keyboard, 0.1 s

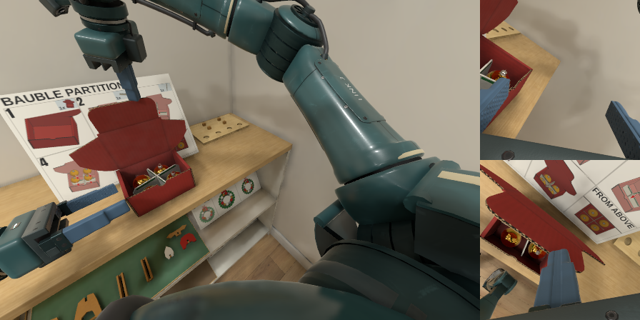R -238 112 369, -18 96 22, -2 -22 97, 0. L -234 242 184, 68 8 73, 71 -35 -61, 106. Base. Camera 1208, 0 63 77, 100 0 0

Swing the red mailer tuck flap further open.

R> d6 f6 s8 i1 j1 L> a5 r11 w5 k2 e1 j3 x36
